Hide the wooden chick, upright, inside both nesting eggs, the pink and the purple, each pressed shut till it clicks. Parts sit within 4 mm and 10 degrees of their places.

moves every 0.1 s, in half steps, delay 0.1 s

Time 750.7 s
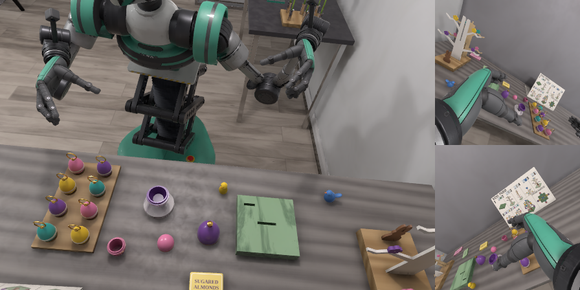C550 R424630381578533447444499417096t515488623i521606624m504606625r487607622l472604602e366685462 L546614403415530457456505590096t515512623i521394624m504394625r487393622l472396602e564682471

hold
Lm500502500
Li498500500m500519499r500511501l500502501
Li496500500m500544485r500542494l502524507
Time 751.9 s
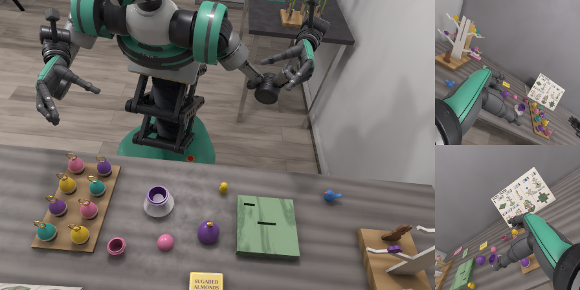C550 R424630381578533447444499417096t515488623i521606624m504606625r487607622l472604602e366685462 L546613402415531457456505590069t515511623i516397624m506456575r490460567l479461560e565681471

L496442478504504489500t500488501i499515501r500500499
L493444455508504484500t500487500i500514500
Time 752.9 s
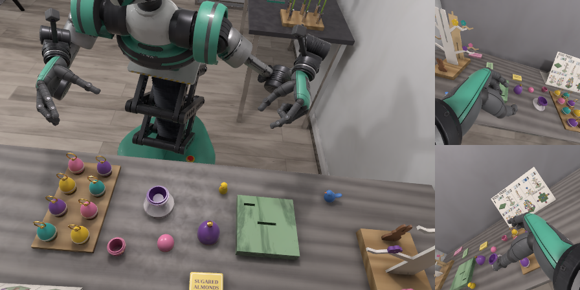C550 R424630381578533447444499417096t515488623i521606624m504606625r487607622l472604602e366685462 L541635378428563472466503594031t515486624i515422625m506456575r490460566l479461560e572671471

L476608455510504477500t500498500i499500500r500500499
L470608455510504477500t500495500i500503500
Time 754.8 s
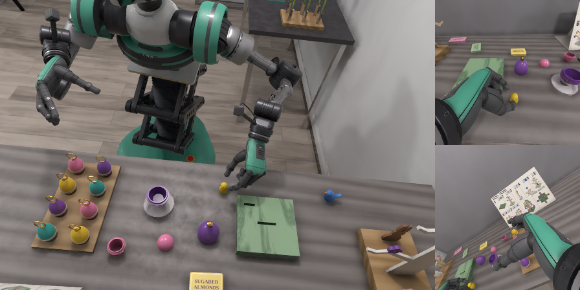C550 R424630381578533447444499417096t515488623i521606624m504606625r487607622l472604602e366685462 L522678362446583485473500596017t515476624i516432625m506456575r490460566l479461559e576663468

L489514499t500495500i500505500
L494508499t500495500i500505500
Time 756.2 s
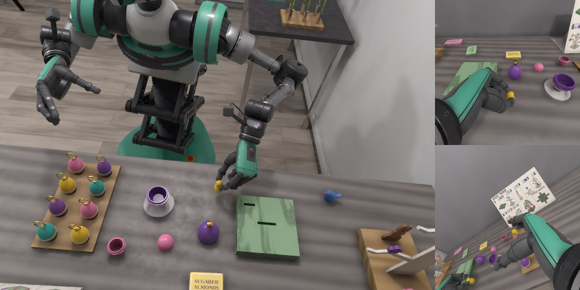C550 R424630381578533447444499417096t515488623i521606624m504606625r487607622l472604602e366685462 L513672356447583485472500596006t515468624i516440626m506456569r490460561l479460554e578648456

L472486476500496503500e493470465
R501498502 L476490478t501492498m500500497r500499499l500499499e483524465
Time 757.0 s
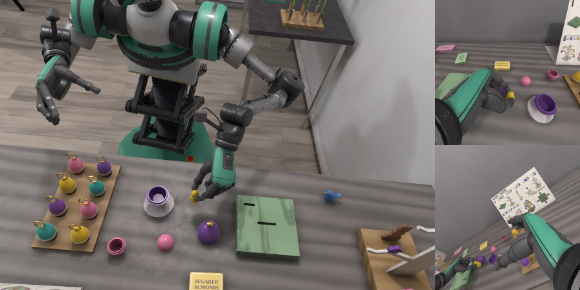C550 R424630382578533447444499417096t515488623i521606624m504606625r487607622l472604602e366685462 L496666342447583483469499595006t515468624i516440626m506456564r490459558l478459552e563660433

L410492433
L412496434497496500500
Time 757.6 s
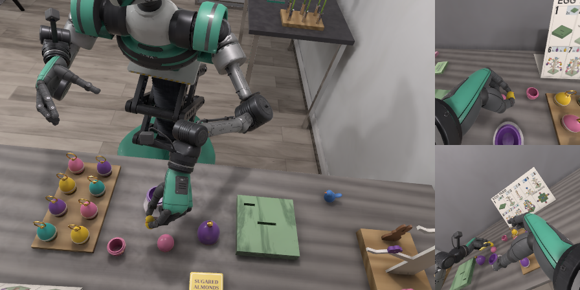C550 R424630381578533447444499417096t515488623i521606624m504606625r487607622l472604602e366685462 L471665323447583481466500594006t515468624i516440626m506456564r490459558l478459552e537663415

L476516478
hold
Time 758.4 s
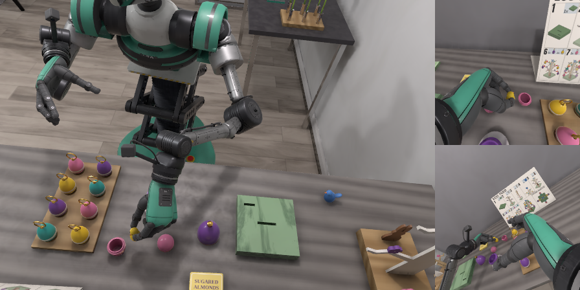C550 R424630381578533447444499417096t515488623i521606624m504606625r487607622l472604602e366685462 L466668319448583480465500594006t515468624i516440626m506456564r490459558l478459552e532663413

L445506481
L448514482
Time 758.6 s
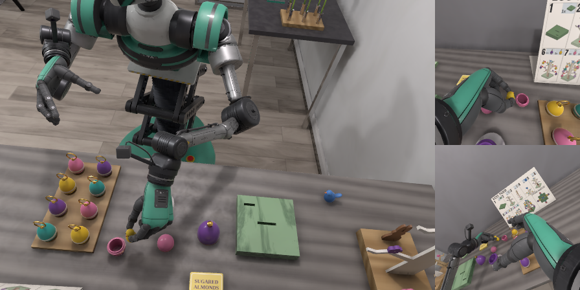C550 R424630381578533447444499417096t515488623i521606624m504606625r487607622l472604602e366685462 L461668318448583480465500594006t515468624i516440626m506456564r490459558l478459552e527662411

L462530486
L478544494
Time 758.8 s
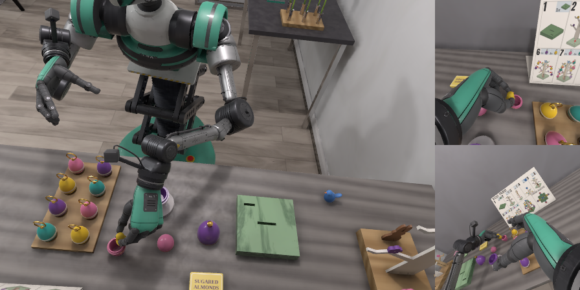C550 R424630381578533447444499417096t515488623i521606624m504606625r487607622l472604602e366685462 L456670316448583480465500594006t515468624i516440626m506456564r490459558l478459552e523662410

L493548498e500512507
L499536498
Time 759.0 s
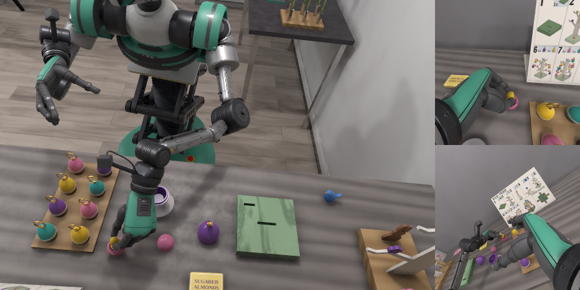C550 R424630381578533447444499417096t515488623i521606624m504606625r487607622l472604602e366685462 L454675315448583481465500594006t515468624i516440626m506456564r490459558l478459552e523664411

L500520500
hold
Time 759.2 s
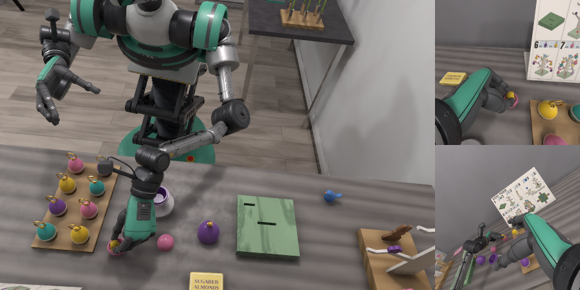C550 R424630381578533447444499417096t515488623i521606624m504606625r487607622l472604602e366685462 L454678315448583480465500594006t515468624i516440626m506456564r490459558l478459552e523664411

hold
hold
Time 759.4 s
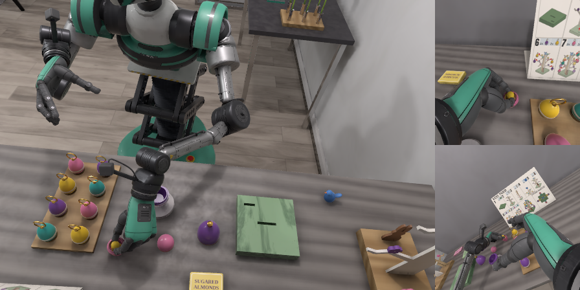C550 R424630381578533447444499417096t515488623i521606624m504606625r487607622l472604602e366685462 L454679315448583480465500594006t515468624i516439626m506456564r490459558l478459552e523665411

hold
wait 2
L501496502
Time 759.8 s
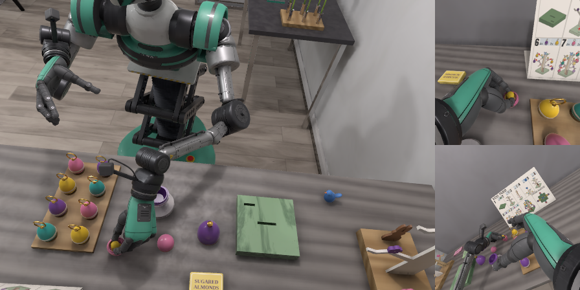C550 R424630381578533447444499417096t515488623i521606624m504606625r487607622l472604602e366685462 L454679315448583480465500594006t515468624i516440626m506456564r490459558l478459552e523665411

hold
hold
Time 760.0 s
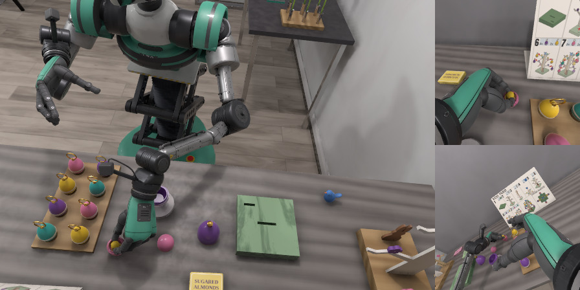C550 R424630381578533447444499417096t515488623i521606624m504606625r487607622l472604602e366685462 L454678315448583480465500594006t515468624i516440626m506456564r490459558l478459552e524665411

hold
L500498500t501494499i501506498r500499500
Lt500498500i500502500
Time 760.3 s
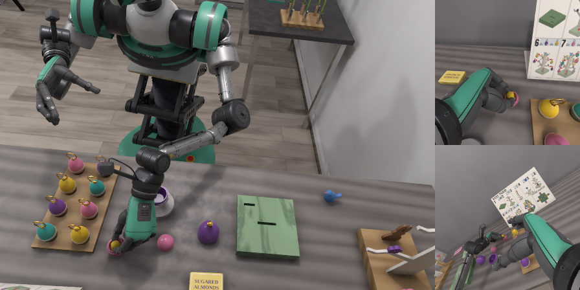C550 R424630381578533447444499417096t515488623i521606624m504606625r487607622l472604602e366685462 L454678315448583480465500594006t515469624i516440626m506456564r490459558l478459552e524665411

L500496500t500501500i500499500r500501500
L500492500t500501500i500499500r500501500
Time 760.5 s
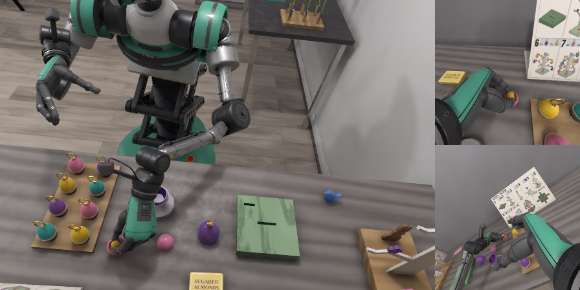C550 R424630381578533447444499417096t515488623i521606624m504606625r487607622l472604602e366685462 L454678315448583480465500594007t515469625i516439626m506456564r490458558l478459552e524664411

L502476499t500502500i500498500
L507460500500504500500t500502500i499498500
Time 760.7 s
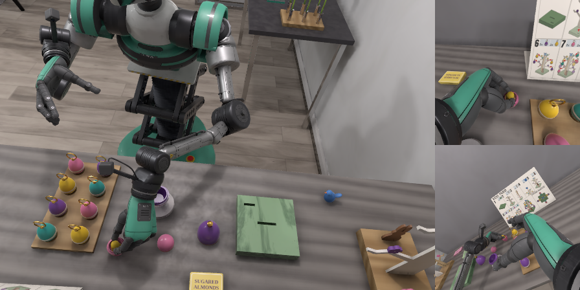C550 R424630381578533447444499417096t515488623i521606624m504606625r487607622l472604602e366685462 L454677315448583480465500594008t515470625i516438626m506456564r490459558l478459552e523664411

L533456500502516499500t500505500i499493500m500500502r500500501l500500501
L561464501500530497500t500510500i500489500r500500502l500500503
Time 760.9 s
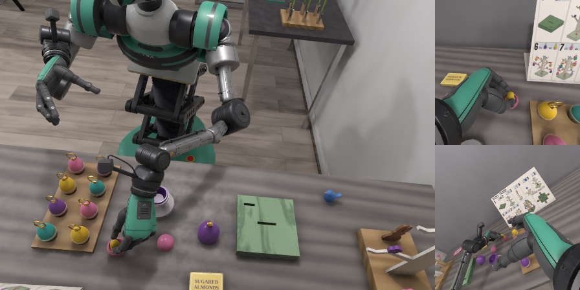C550 R424630381578533447444499417096t515488623i521606624m504606625r487607622l472604602e366685462 L455673315447583481467500594010t515472625i515437626m506456564r490459558l478459552e525662411

L588480500499538496500t500515500i500485500m500501507r500499504
L600496502499542496500t500517500i500483500r500500504l501502505
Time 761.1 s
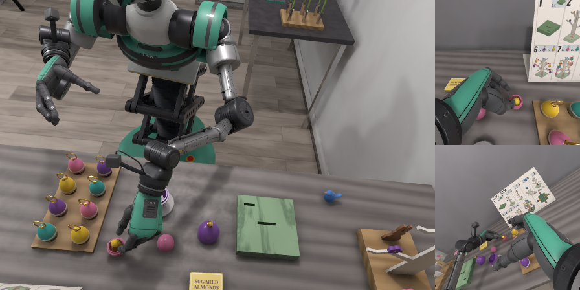C550 R424630381578533447444499417096t515488623i521606624m504606625r487607622l472604602e366685462 L462670315447584488478500598020t515477625i515429626m506456566r490459559l478459554e531661412

L601510500499542496500t500517499i500483499m500500506r500500504
L597514501499542496500t500511499i500489499m500500504r500500502
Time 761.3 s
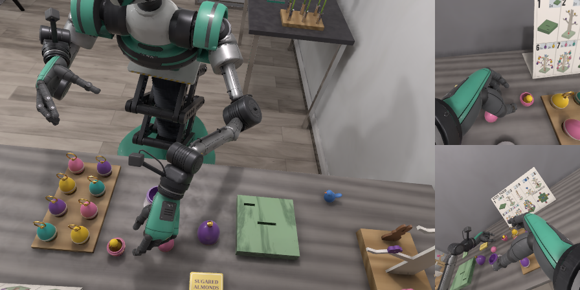C550 R424630381578533447444499417096t515488623i521606624m504606625r487607622l472604602e366685462 L472670316447585495492500600035t515488625i515418626m506457571r490459562l479460557e536660413

L588520503499542496500r500500502l500500502
L576520504499540496500t500502500m500500501r500500502
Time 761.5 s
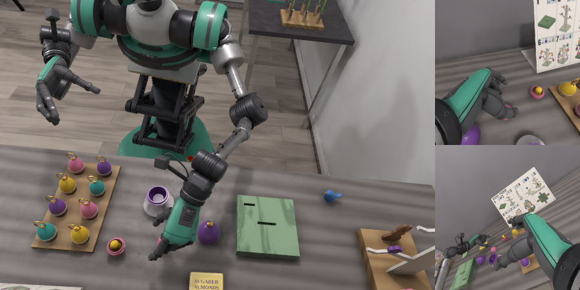C550 R424630381578533447444499417096t515488623i521606624m504606625r487607622l472604602e366685462 L482672316448585503506501600046t515495624i515411625m506457574r490459564l479461558e539659414

L560522502499532496500l500500501
L544520504500522497500r500501501
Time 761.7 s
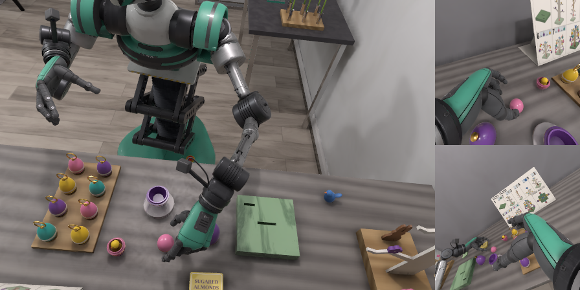C550 R424630381578533447444499417096t515488623i521606624m504606625r487607622l472604602e366685462 L489674317450586509519500598048t515497624i515410625m506457574r490459565l478461559e540658414

L525512503499512498500
hold
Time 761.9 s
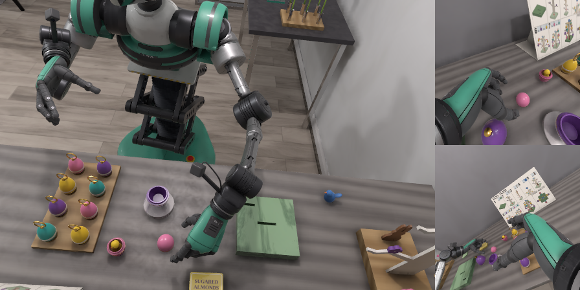C550 R424630381578533447444499417096t515488623i521606624m504606625r487607622l472604602e366685462 L493676317451586513526500597048t515497624i515410625m506457574r490460566l478461559e540658414

hold
hold
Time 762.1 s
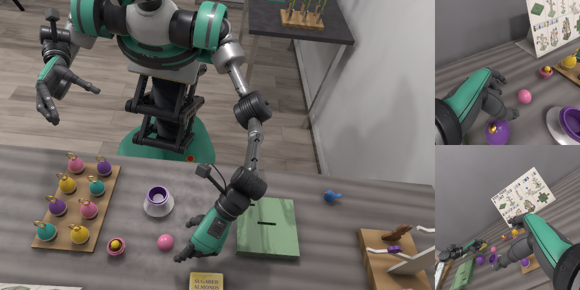C550 R424630381578533447444499417096t515488623i521606624m504606625r487607622l472604602e366685462 L494676317452587513527501596048t515497624i515410625m506457574r490460566l478461559e540658414

L485510504502500499500t500496500i500504500
L470520508t500494500i500506500
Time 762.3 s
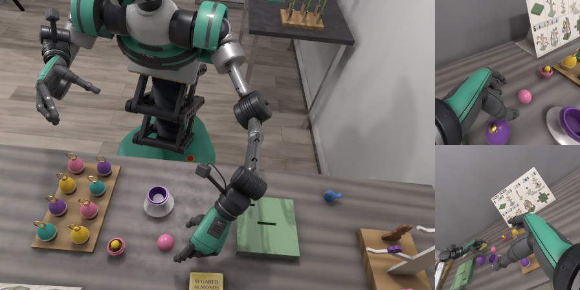C550 R424630381578533447444499417096t515488623i521606624m504606625r487607622l472604602e366685462 L494676317452587513527501596048t515497624i515410625m506457574r490460566l478461559e540658414

L462530509t500494500i500506500
L462532509t500495500i500506500
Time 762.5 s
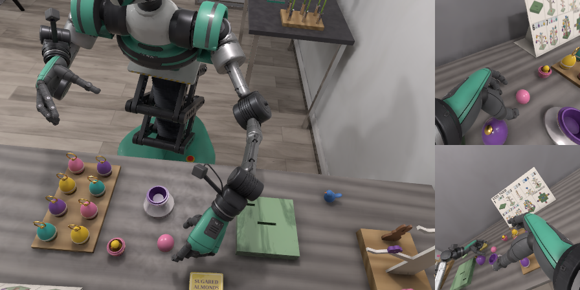C550 R424630381578533447444499417096t515488623i521606624m504606625r487607622l472604602e366685462 L490679318452587513527500596042t515493624i515415625m506457574r490460566l478461559e539660415

L466530508t500495500i500505500
L473528508t500495500i500505500e502512506
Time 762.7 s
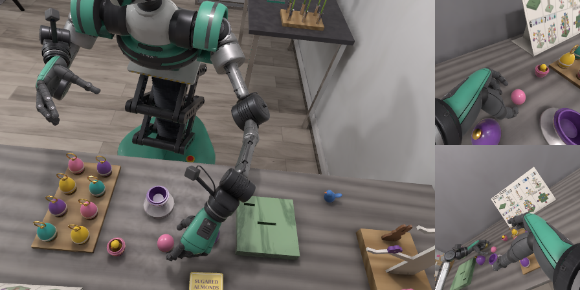C550 R424630381578533447444499417096t515488623i521606624m504606625r487607622l472604602e366685462 L486682319452587513527500596037t515490624i515418625m506457574r490460566l478461559e538662415

L482522506i500505500e504508505
L488516504t500496500i500505500e501506504
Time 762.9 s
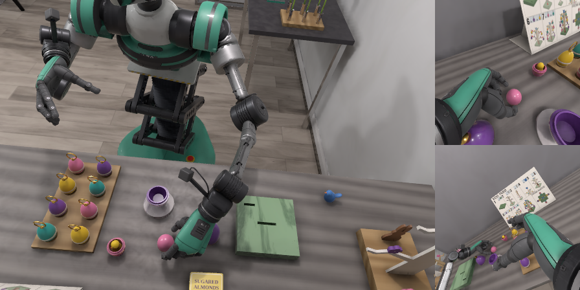C550 R424630381578533447444499417096t515488623i521606624m504606625r487607622l472604602e366685462 L484685320452587513527500596033t515487624i515421625m506457574r490460566l478461559e539663415

L494508502t500496500i500505500
Lt500496500i500505500
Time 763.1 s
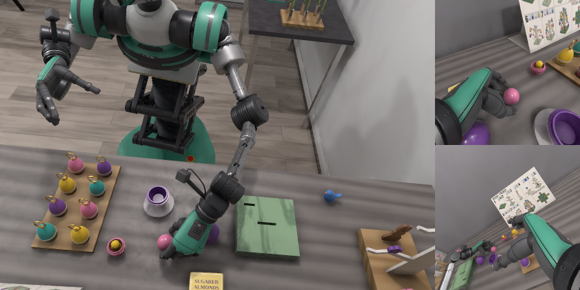C550 R424630381578533447444499417096t515488623i521606624m504606625r487607622l472604602e366685462 L483687320452587513527500596029t515485624i515424625m506457574r490460566l478461559e538663416

Lt500496500i500505500
Lt500496500i500504500
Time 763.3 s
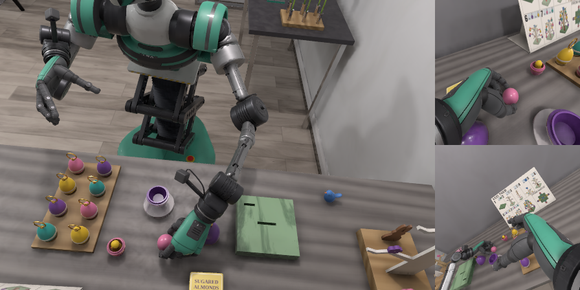C550 R424630381578533447444499417096t515488623i521606624m504606625r487607622l472604602e366685462 L483687320452587513527500596026t515482624i515427625m506457574r490460566l478461559e538663416

Lt500496500i500505500
L500498500t500494499i500506499
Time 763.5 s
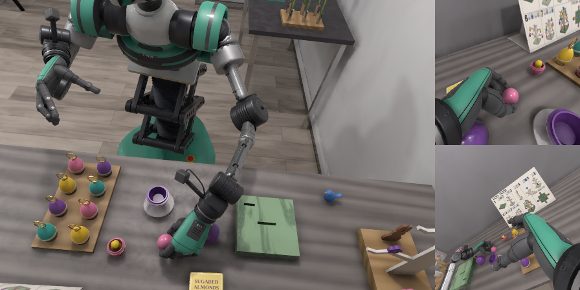C550 R424630381578533447444499417096t515488623i521606624m504606625r487607622l472604602e366685462 L483687320452587513527500596024t515481624i515428626m506457574r490460566l478461559e538663416

Lt501482496i502518495m500500497r500499498l501500498
L500490500t502470492i504528490r500500497
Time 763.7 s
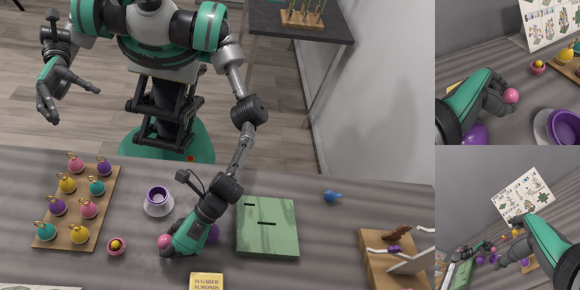C550 R424630381578533447444499417096t515488623i521606624m504606625r487607622l472604602e366685462 L483687320452587513527500596022t515480624i515430625m506457573r490460565l479461559e538663416

L498480501t503469491i505530489m500500497r500500497l501500497
L496468501500492500500t503467490i505531489m500500497r500500497
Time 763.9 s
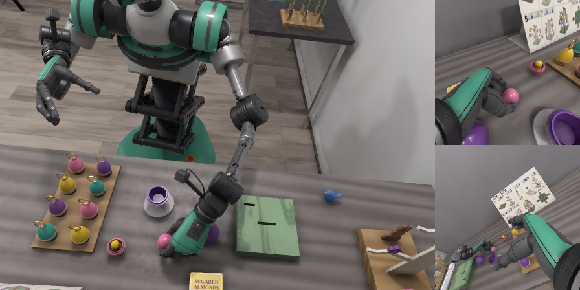C550 R424630381578533447444499417096t515488623i521606624m504606625r487607622l472604602e366685462 L483685320452587514527500596021t515479624i516431625m506457571r490460563l479461557e538662415

L487460500500480500500i504531488m500500497r500500497l501500498
L477454500500470500500m500500497r500500497l500500498
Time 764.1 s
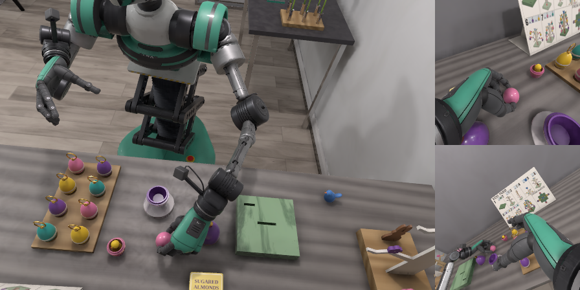C550 R424630381578533447444499417096t515488623i521606624m504606625r487607622l472604602e366685462 L482682320451587511521500598019t512479624i521432625m506457569r490460562l479461556e539662416

L466452498500466500500t507468489m500500497r500500497l500500498
L459454496500464500500
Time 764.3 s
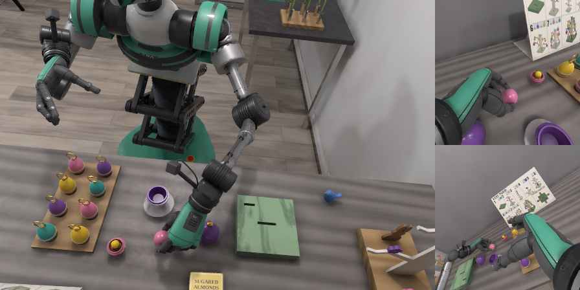C550 R424630381578533447444499417096t515488623i521606624m504606625r487607622l472604602e366685462 L479677319450587505509500600020t514479624i515432625m506457567r490460560l479461555e539661415

L456458496500464500500t506467489i505529489m500500497r500499497l500499498
L458468497500464500500
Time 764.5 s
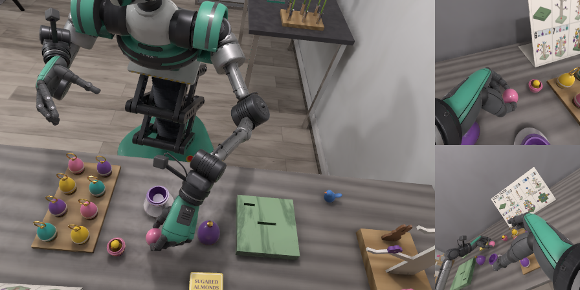C550 R424630381578533447444499417096t515488623i521606624m504606625r487607622l472604602e366685462 L474673319450587499497500600020t516479624i517432625m506457566r490460559l479460554e538661414

L462472496500464500500
L465482497500470500500t504468489i497530487m500499498r500499499l500499498
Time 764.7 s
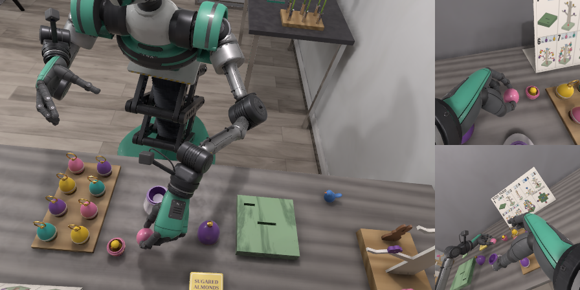C550 R424630381578533447444499417096t515488623i521606624m504606625r487607622l472604602e366685462 L471670318451587492485500599000t517459619i522451619m506457564r490459557l478460553e535660413

L469490496500478500500t501486495i498512495
L476496498500486500500t499511505i494484506m500500510r500501509l500501507
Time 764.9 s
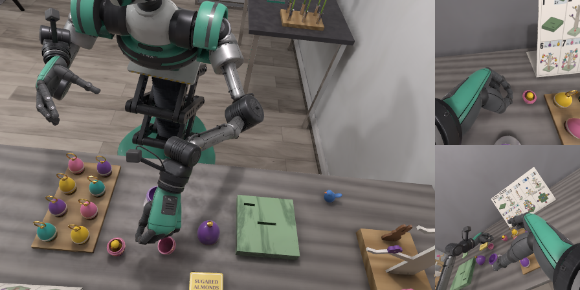C550 R424630381578533447444499417096t515488623i521606624m504606625r487607622l472604602e366685462 L467669317452587488476500597000t515459620i518450620m506456563r490459557l478459551e532660412

L489498499t500507505i498489506l501502508
Lt500504504i498493504
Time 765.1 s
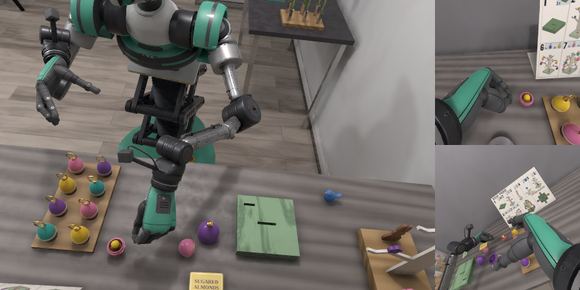C550 R424630381578533447444499417096t515488623i521606624m504606625r487607622l472604602e366685462 L466669317452587486473500596001t515465623i516441624m507457571r490460564l479461557e531660411

Lt500497501i500501501
Lt500494500i500505500
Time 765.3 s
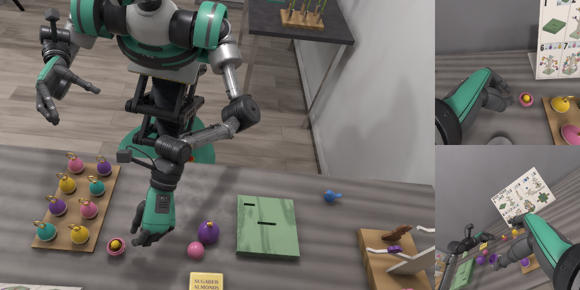C550 R424630381578533447444499417096t515488623i521606624m504606625r487607622l472604602e366685462 L466669317452587487473500596001t515465624i516441625m506456574r490460566l479461559e531660411

Lt500494500i501505500
Li501505500
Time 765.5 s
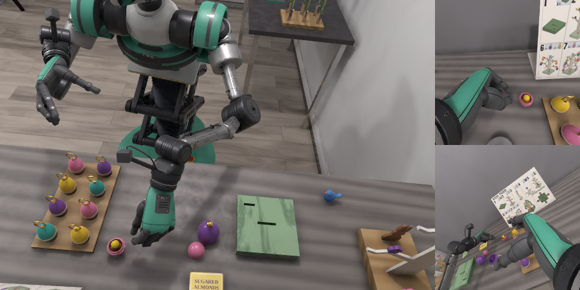C550 R424630381578533447444499417096t515488623i521606624m504606625r487607622l472604602e366685462 L466669317452587487473500596000t515461624i516444626m506456574r490460566l479461559e531660411

L506500501t500506500i500496500
L518498501502498499500t500513500i499489500
